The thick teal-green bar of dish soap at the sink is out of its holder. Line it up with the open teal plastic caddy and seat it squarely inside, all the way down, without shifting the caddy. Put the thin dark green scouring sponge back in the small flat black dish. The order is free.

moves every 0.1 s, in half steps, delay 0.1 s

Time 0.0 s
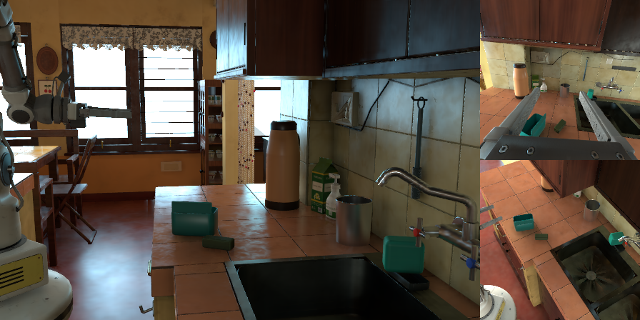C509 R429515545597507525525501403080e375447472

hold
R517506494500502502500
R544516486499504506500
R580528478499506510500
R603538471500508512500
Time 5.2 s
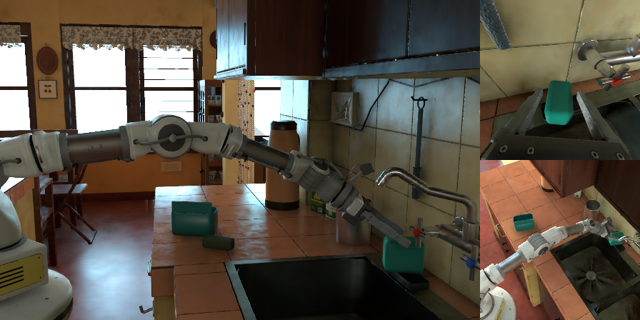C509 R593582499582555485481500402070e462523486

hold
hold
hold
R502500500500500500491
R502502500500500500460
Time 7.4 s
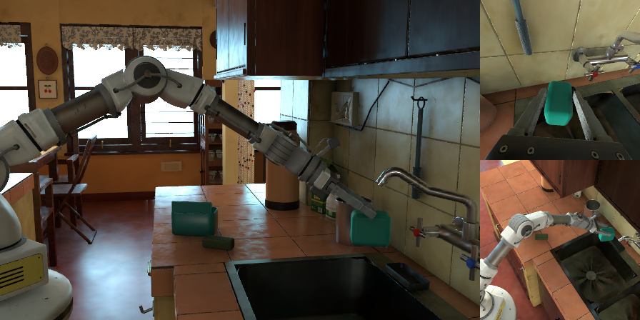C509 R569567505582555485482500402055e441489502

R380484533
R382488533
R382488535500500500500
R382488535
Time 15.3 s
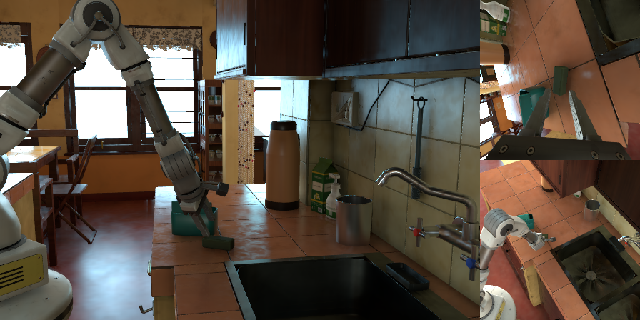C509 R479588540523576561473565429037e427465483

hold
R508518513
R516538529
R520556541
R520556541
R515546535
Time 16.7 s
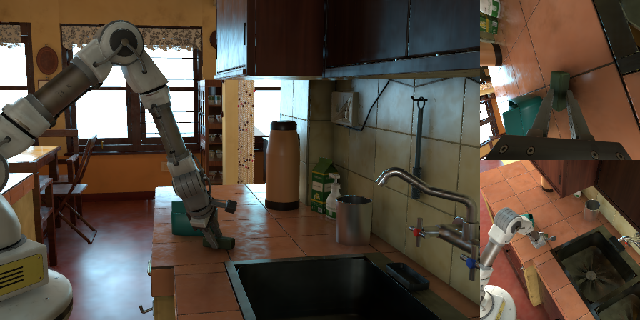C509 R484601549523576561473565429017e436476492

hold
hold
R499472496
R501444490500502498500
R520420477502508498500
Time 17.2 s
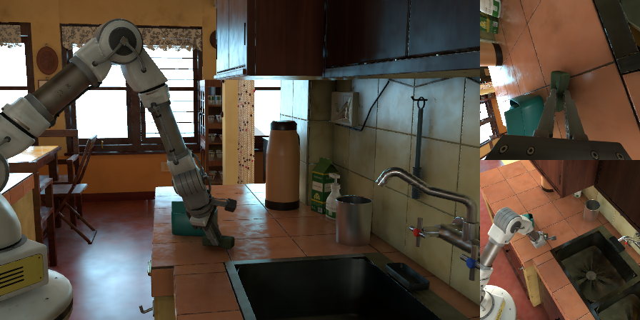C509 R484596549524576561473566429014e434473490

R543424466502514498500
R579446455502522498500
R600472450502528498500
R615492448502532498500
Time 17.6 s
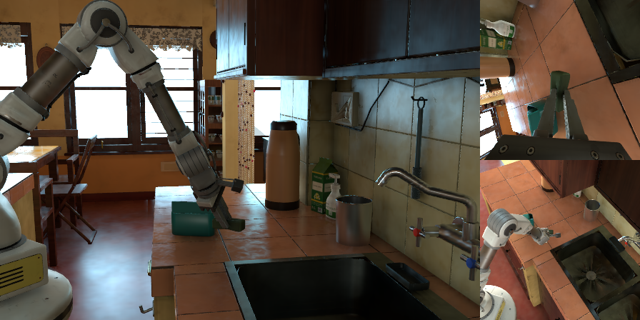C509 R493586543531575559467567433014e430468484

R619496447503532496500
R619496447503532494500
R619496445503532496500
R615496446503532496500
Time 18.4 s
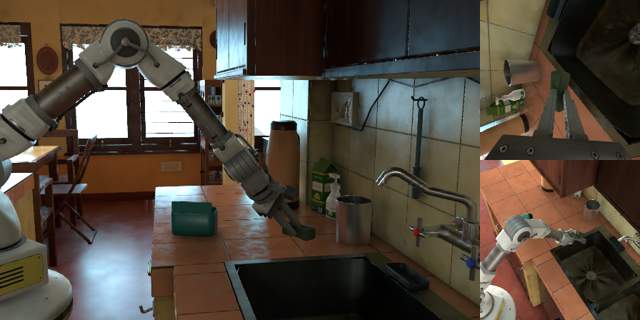C509 R537585522555571544446571454014e442478480

R617494447503532496500
R617494445503534496500
R615496444503534496500
R609496449503532496500
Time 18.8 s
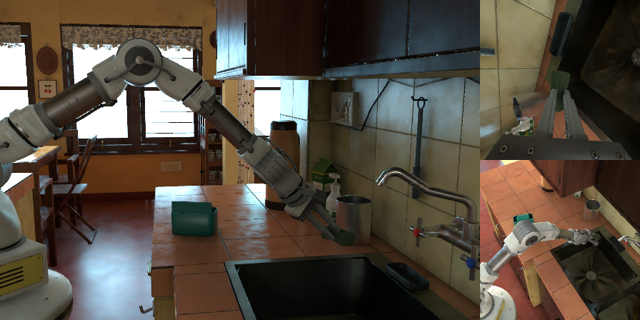C509 R561584510566569531438573469014e451489481

R598496454503528496500
R574496466503520496500
R552496475503516496500
R528498488
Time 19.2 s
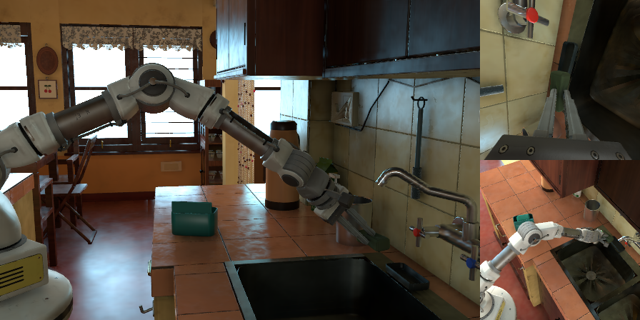C509 R575583503570567523436574479014e454499487

R513498496
hold
hold
hold
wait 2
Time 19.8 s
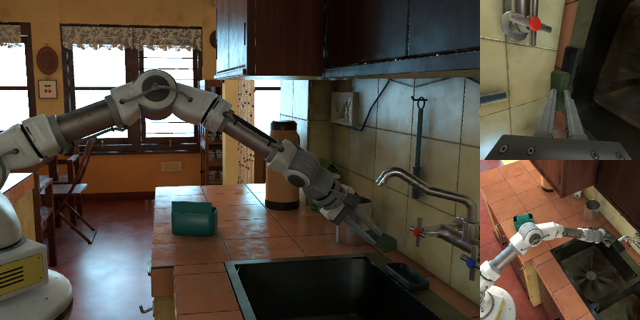C509 R577583502572567521436575481014e455502488

R520510491500506500500
R539522480500512498500
R559538472500518498500
R565544469500520498500
R554548478500516498500
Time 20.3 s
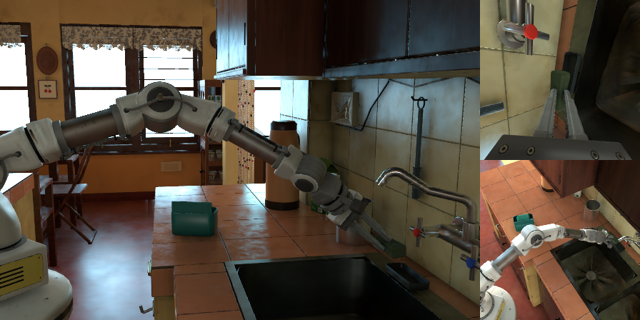C509 R585587498573566515435575486014e459517490

R536548487502510498500
R519538495502506498500
R509530497500502498518
R504512503
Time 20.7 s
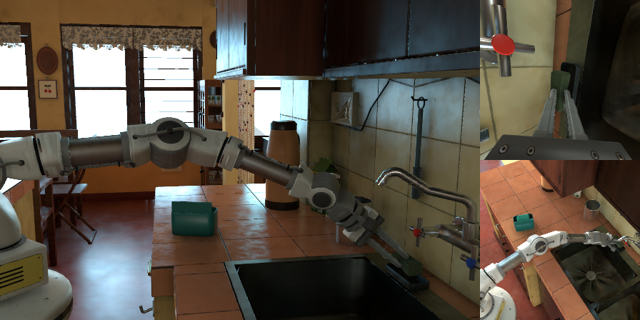C509 R591596496574566511435575491014e462530489

R502494500
R500496500
hold
hold
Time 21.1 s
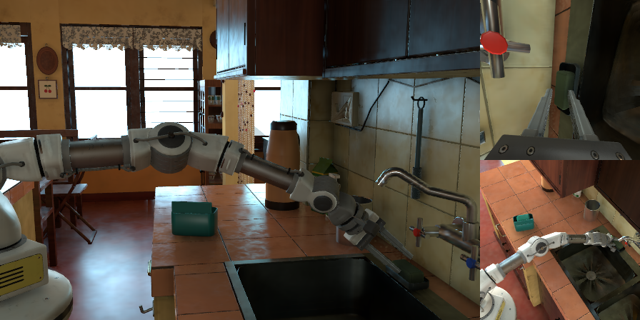C509 R591596496575565511435576490032e462529489

hold
R486480498
R468464495500500500540
R447450500500500500540
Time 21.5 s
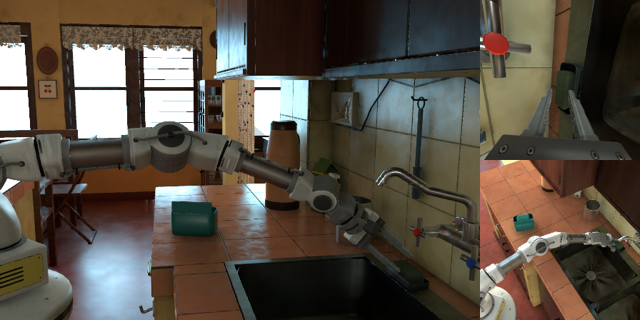C509 R590594495575565511435576490032e461523490

R430456506500500502540e465376505
R415462516500500502533e462368486
R406470522e462372456
R416484522e477400422
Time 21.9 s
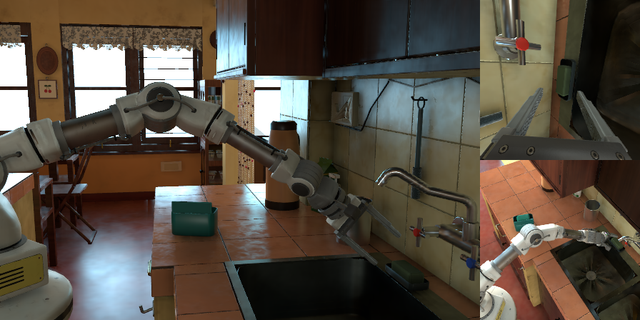C509 R579586497575565511435576491076e456505490

R435490517e491432408
R450488513e496454417
R456488514e492468442
R459490514e489474464
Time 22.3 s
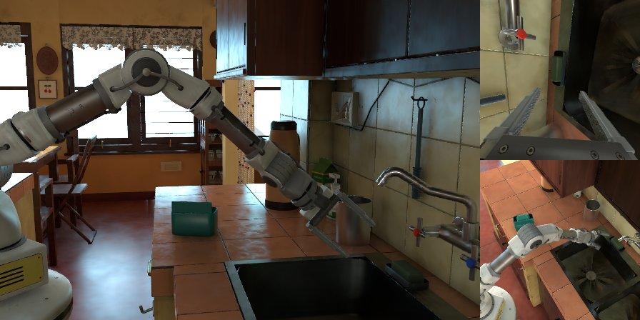C509 R566583500575565510435576491080e453490475

R466492509e489478478
R479494505e492486489
Re497494495
hold
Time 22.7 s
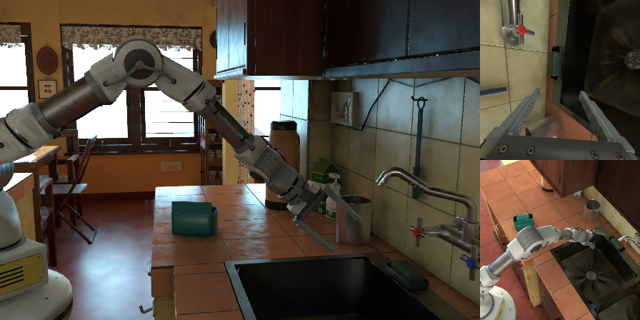C509 R560581502575566510435575491080e451486470

hold
hold
hold
hold
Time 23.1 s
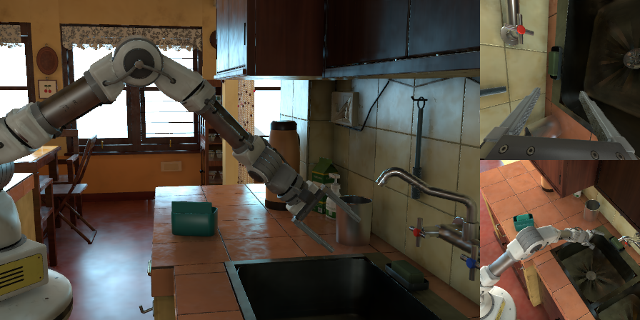C509 R560581502575566510435575491080e451486470

hold
hold
hold
hold
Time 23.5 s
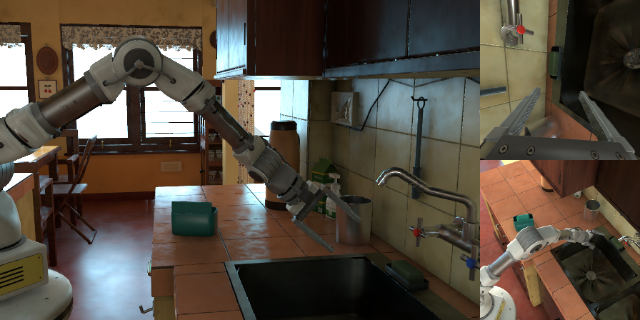C509 R560581502575566510435575491080e451486470

done
